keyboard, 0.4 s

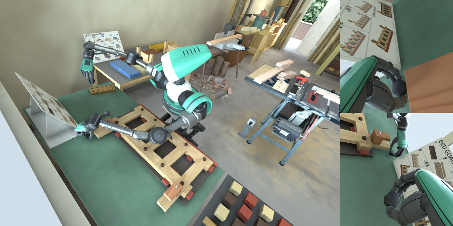R -443 651 1004, -1 100 -1, 11 -1 -99, 28, tips 17 26 124, 24 70 125, 7 68 125, -10 43 56, -22 42 51. L -369 822 656, -2 100 -2, 88 1 -47, 32, tips 15 -22 125, 24 -70 126, 6 -69 126, -10 -40 66, -21 -39 60. Base. Camera 849, 11 65 75, 99 -16 0

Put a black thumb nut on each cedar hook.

R> x15 thumb -1 1 0 L> x18 thumb 4 -32 -16 index -2 13 -6 middle -1 11 -8 ring 0 0 -3 little 1 0 -4
